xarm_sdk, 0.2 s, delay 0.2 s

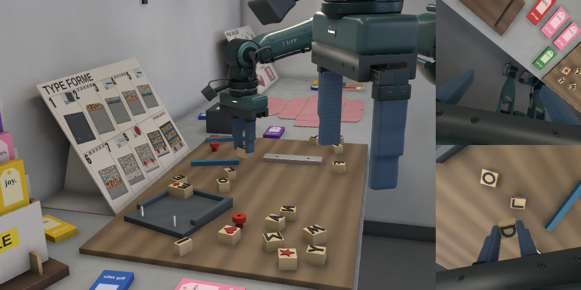R 447 -374 92, -1 0 -100, 68 -73 -1, 27. L 353 269 289, 0 0 -100, 18 -98 0, 110. Base. Camera 454 699 430, 5 -95 -30, -100 -4 -3
right.set_servo_cartesian([447.5, -374.3, 92.1, -179.7, 0.1, 42.8])
right.set_gripper_position(207)
left.set_servo_cartesian([352.7, 269.5, 288.5, 179.8, 0.0, 10.3])
left.set_gripper_position(850)
base.move(0.0, 0.0, 0.0)

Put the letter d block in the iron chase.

right.set_servo_cartesian([496.5, -309.0, 91.3, -179.6, -0.3, 91.7])
right.set_gripper_position(137)
left.set_servo_cartesian([352.9, 269.8, 288.7, 179.8, 0.0, 10.3])
base.move(-0.1, -0.1, 0.0)
